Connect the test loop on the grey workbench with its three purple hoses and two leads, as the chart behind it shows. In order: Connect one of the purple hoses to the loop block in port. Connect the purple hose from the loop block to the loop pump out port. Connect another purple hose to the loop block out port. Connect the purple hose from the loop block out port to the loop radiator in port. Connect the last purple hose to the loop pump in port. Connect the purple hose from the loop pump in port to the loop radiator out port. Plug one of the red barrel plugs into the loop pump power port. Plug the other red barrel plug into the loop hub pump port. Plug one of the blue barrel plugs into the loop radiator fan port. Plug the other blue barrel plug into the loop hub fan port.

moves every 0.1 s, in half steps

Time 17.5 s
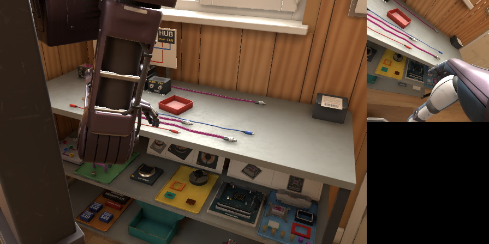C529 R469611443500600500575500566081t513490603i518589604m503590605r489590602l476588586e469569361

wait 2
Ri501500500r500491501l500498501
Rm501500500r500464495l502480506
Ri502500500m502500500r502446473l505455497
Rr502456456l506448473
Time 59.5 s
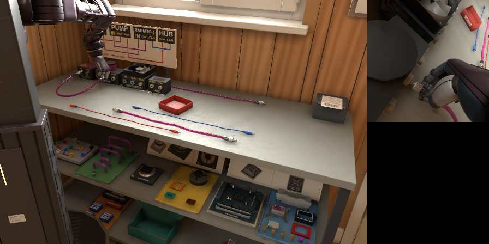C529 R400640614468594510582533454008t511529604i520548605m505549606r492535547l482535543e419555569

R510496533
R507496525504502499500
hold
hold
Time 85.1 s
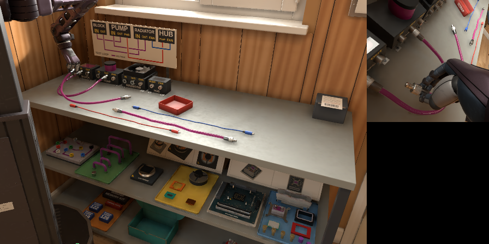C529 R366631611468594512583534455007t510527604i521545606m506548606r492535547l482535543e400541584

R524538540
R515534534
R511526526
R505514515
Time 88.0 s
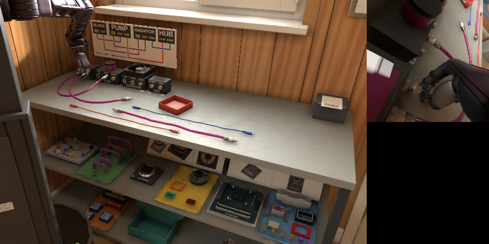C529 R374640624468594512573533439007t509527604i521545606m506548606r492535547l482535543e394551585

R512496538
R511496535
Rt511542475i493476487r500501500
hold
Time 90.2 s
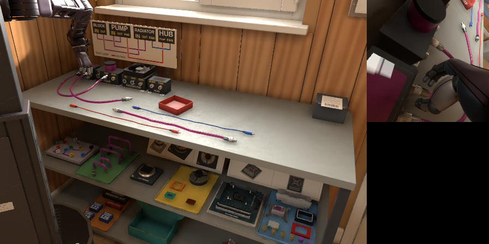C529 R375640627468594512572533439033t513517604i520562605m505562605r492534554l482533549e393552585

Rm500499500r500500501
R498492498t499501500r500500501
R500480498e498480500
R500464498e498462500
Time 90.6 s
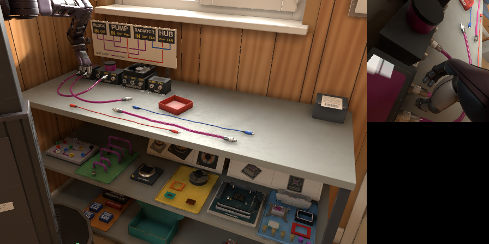C529 R375637627468594512572533439031t513518604i520560605m505561605r492534555l482533550e393551585

R500452498e500454500
R499454496e502456500
R500466498e500468498
R498482498e496484501
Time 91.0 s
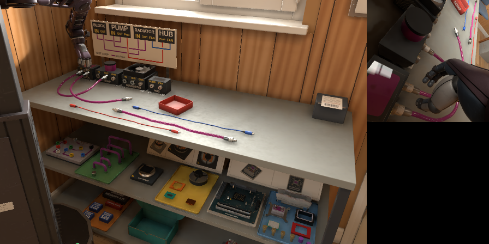C529 R375629627468594512572533439030t512518604i520560605m505561605r492534555l482533550e393542585

hold
hold
hold
hold
R511496486500504498500
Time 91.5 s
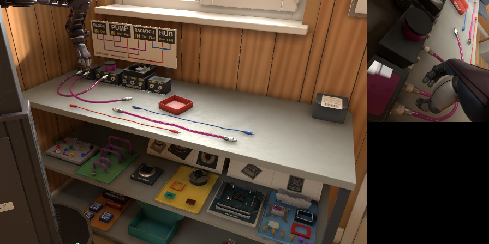C529 R375629627468594512573533439030t512518604i520560605m505561605r492534555l482533550e393541585

R525494471499508496500
R544490453498512492500
R557486440496516491500
R565488428494518489500
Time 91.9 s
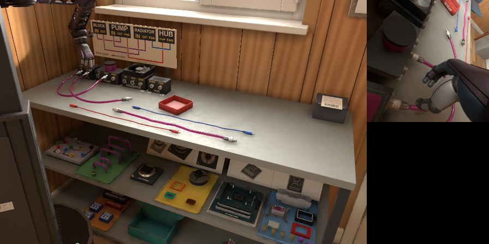C529 R384628619473595513569529433030t512518604i520560605m505561605r492534555l482533550e402538582

R571490423494520489500
R571494423494520489500
R572496423492522489500
R572500423491522487500
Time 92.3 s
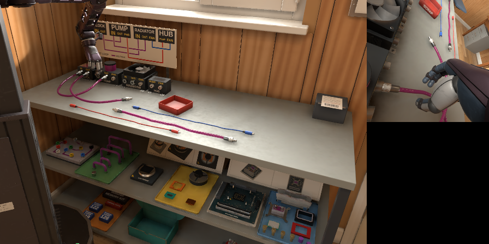C529 R396627606481597513562522424030t512518604i520560605m505561605r492534555l482533550e416534574

R572502423489522488500e553492457
R572506423490520490500e552500453
R571508423490520490500e551506449
R572512423490522490500
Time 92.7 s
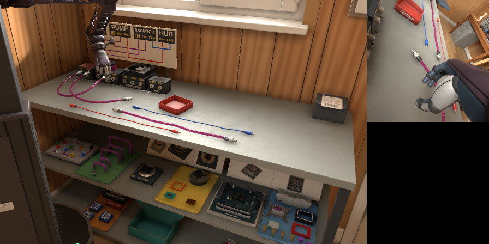C529 R414628588491599508549511414030t512518604i520560605m505561605r492534555l482533550e427534565

R571514427490522490500
R568516430490520492500
R563516435492518491500
R547514450495514493500
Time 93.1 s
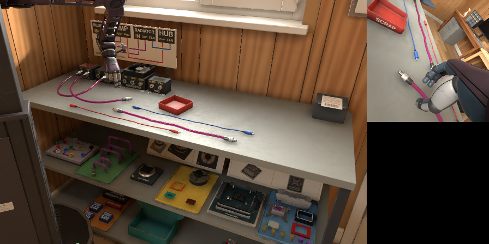C529 R428631574498600502537503407030t512518604i520560605m505561605r492534555l482533550e434535556

R532510465495510495500
R515504483
hold
hold
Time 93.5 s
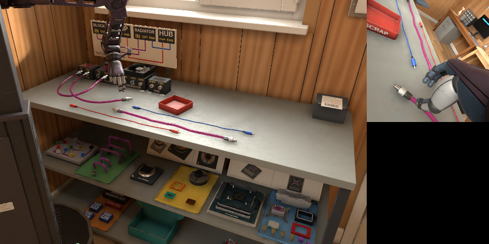C529 R433633569500600500533500406030t512518604i520560605m505561605r492534555l482533550e436536554

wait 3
R496498501
hold
hold
R498500500
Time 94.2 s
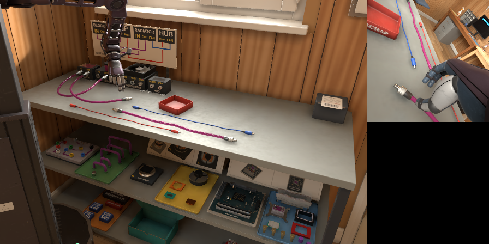C529 R432632569500600500533500406030t512518604i520560605m505561605r492534555l482533550e436536554

hold
hold
R504516499
R508534500
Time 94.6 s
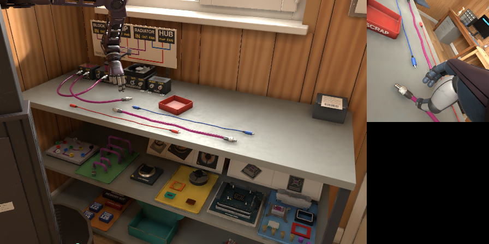C529 R433634569500600500533500406030t512518604i520560605m505561605r492534555l482533550e435536555

R509550502e477534527
R507554503t500504500i500495500m500496500e478538521
R504548501e481540516
R500534500500500502500i500495500m500496500e487530507
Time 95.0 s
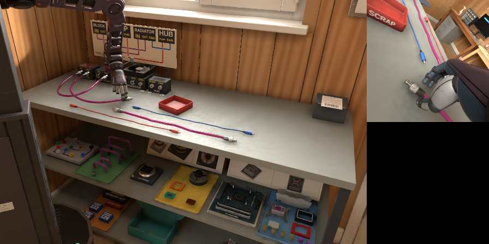C529 R435644570500600500533500406025t512520604i520557605m505558605r492534555l482533550e430543560

R498518498t500503500i500495500m500496500e493518504
Rt500503500i500495500m500496500
Rt500503500i500495500m500496500
Rt500503500i500495500m500496500
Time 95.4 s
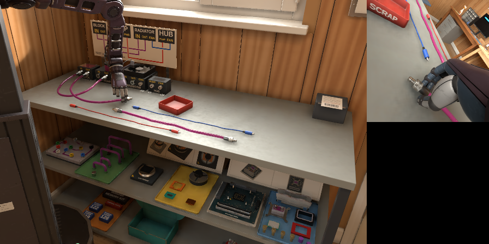C529 R434646570500600500533500406016t513523604i520551605m505553605r492534555l482533550e430545560

Rt500504500i500495500m500496500
Rm500496500
Rt500499500i500500499m500496500
Ri500500499m500496500
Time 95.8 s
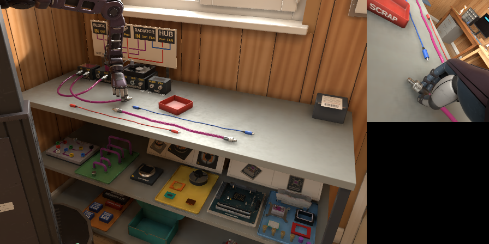C529 R434646570500600500533500406012t513524605i520549606m505549605r492534555l482533550e430545560

Rt501510498i499494498m500498499
Rt503527490i497486495m499491495r500500498l500500498
Rt505539479i496480491m499485490
Rt506540476i496477489m499482489r500500498l501500498
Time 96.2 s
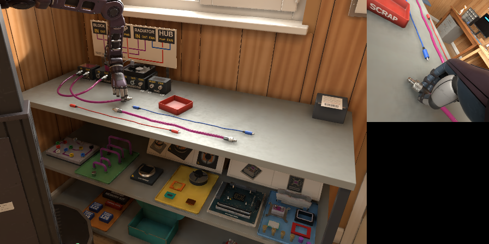C529 R434646570500600500533500406009t513527604i519548605m504548604r492534554l482533549e430545560

Rr500500498l501501498
Ri495477488r500500498
Rt506539476i495476488m499481489r500500498l500500498
R500488500r500500498l500500498
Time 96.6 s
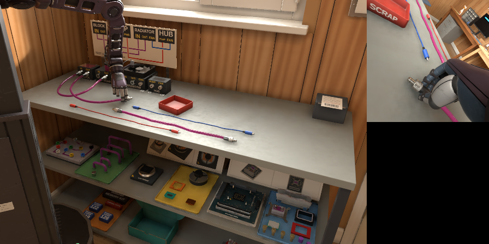C529 R434646570500600500533500406007t513528604i521548606m505548604r492534552l483534547e430545560

R500468500
R497452507504494501500t506540476i493476488m498480489r500500498l500500498
R493442518509484504500
R492454530514476508500t507541475m498479488r500500498l500501498
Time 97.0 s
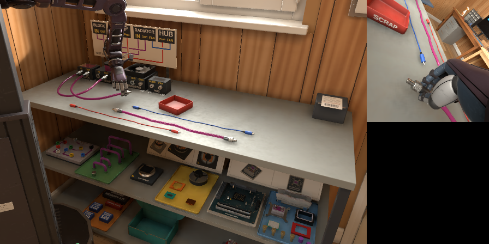C529 R434638572498600503537503407007t512528604i521547606m506548605r492534549l482533545e434540556

R489474539518472511500
R488490543519468513500
R486494543517466513500i493476487r500501499l500501499
R483496538517466513500
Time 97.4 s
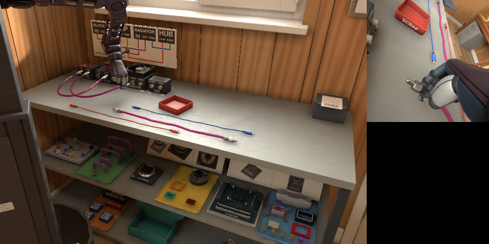C529 R432635580488598513556518419007t512528604i521546606m505548605r492534548l482535543e436537553

R478500531515466513500
R474502521511464512500
R468504514506462511500r499501499
R465508511504462509500
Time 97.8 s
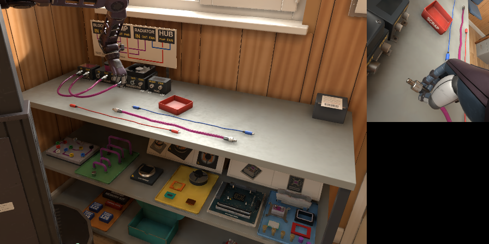C529 R427635586476596516572529437007t512528604i521547606m505548605r492535547l482535543e437537552

R465510511504462507500
R478514525503468506500
R494516544501476506500
R508516553501486504500
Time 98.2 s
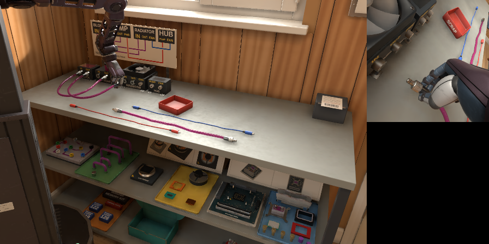C529 R422638591468594511583534455007t512528604i521547606m505548605r491536547l482535543e434539556

R513512546
R512506530
hold
hold
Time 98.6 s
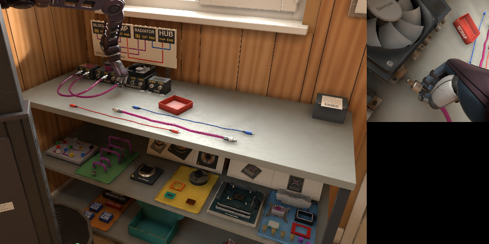C529 R424640598467594510583534457007t512528604i521547606m505548605r491536547l482535543e431541559

hold
hold
hold
R500500498
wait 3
R501498504500504498500
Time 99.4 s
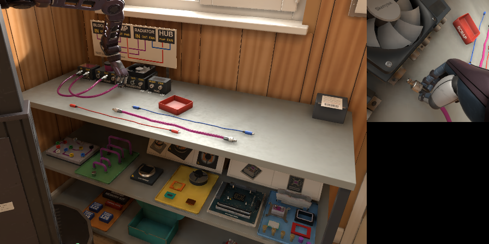C529 R425640597467594511583534457007t512528604i521547606m505548605r491536547l482535543e431541559

R502500510500508498500
R503500514500508498500
R502500512500506500500
R504498511
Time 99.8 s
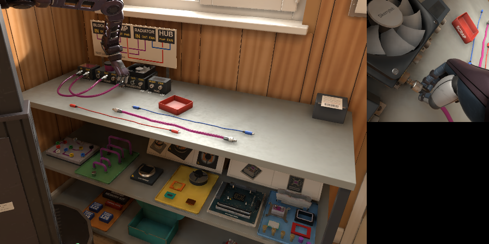C529 R426640600468594512581534453007t512528604i521547606m505548605r491536547l482535543e430541561

R504498509
hold
hold
hold
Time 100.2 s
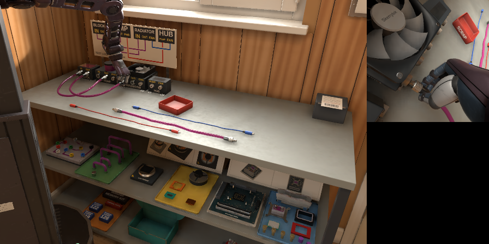C529 R426640601468594512581534452007t512528604i520547606m505548605r491536547l482535543e429542561

R506498521
R509496537e478508525
R507496535
hold
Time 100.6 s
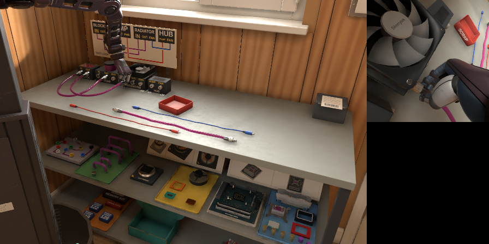C529 R427640604468594511581533452007t510528604i520547606m505549606r491536547l482535543e427543564

hold
hold
R499498506
R497498496
R496498493
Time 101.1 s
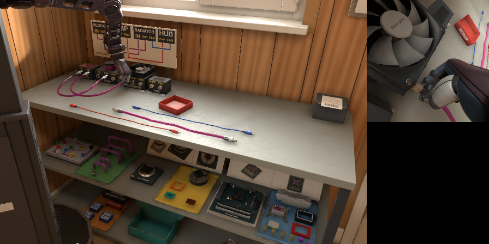C529 R427640604468594512581534452007t511528604i520547606m505548606r491536547l482535543e427542563

R494498491
hold
hold
R497498496t507540477i494477489
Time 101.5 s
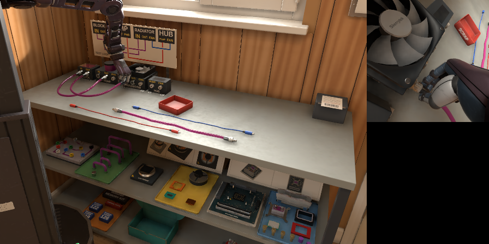C529 R427640603468594512581534452007t512528604i521547606m505548606r491536547l482535543e428542563

R498498498t505532485i496483493m499486492r500500501l500500501
Rt502509497i499500498m500501498r500499503l501498504
R498500498t501492501i501512500m500511500r500498507l500499505
Rt501489500i502511498m501512499r500499505l501498506
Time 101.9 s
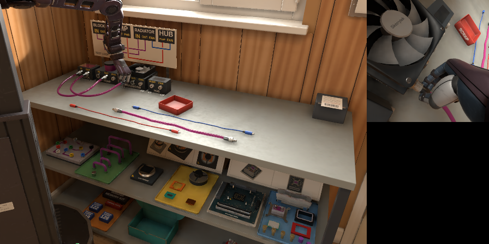C529 R427640604468594512581534452012t512528604i519551606m505552605r491534550l482534546e428542563

Rt501488501i501513499m501511500l500499504
Rt500493500i500506499m500505500r500500502
Rt500498500i500502500m500501500
Rt500501500m500499500r500500502
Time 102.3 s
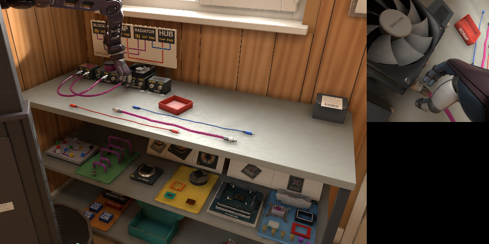C529 R427640603468594512581534452033t512517605i520562605m505562605r491534554l482533550e428542563

R502492498
R505478495
R507464493
R506456487
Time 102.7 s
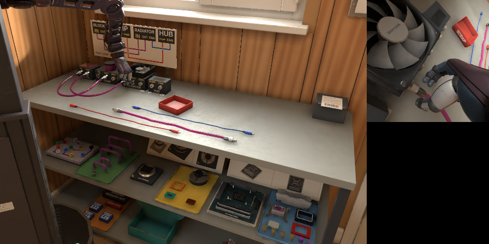C529 R428638603468594512581534452031t513518605i520561605m506561605r491534555l482533550e430540561

R500454480
R490452471
R486458470
R487466474
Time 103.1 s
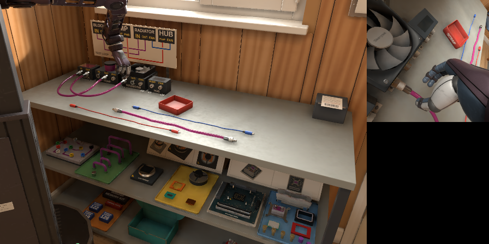C529 R427627598468594512581534452031t513518605i520561605m506561605r491534555l482533550e436535553

R491478483
hold
R497498496
hold
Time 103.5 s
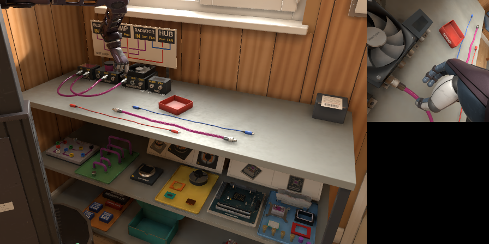C529 R426625596468594512581534452031t513518605i520561605m506561605r491534555l482533550e438534551

hold
hold
B495498501
B487495501
B477491502
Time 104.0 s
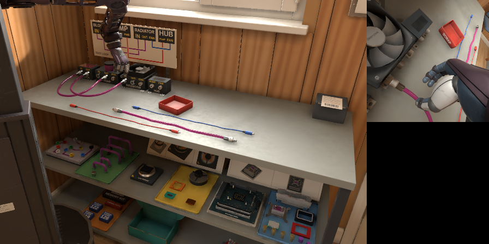C529 R427625595468594512581534452031t513518605i520561605m506561605r491534555l482533550e439534549

B468487503
B459484505
B452481506
B446478506
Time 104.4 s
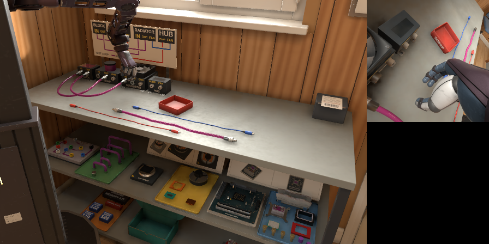C529 R437625584468594512582534453031t513518605i520561605m506561605r491534555l482533550e451534538

B442476506
B437475507
B435474508
B435474508
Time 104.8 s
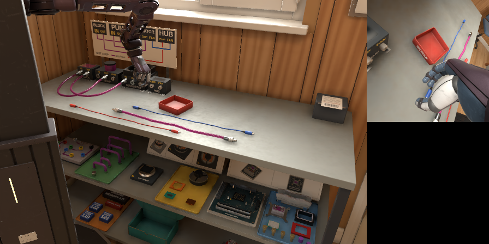C529 R454625567468594511583534455031t513518605i520561605m506561605r491534555l482533550e469534520

B437475507
B439476507
B442476506
B448479506
